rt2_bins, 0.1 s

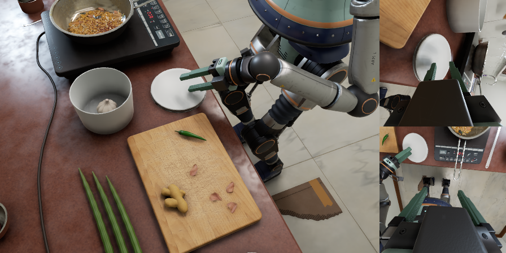R 340 -69 347, 0 0 -100, 0 -100 0, 80. L 448 142 50, 61 -54 -58, 43 -39 82, 33. Camera 687 719 740, -22 -52 -82, -93 36 2

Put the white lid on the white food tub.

0 128 128 128 128 128 128 0 127 128 126 128 128 128 150
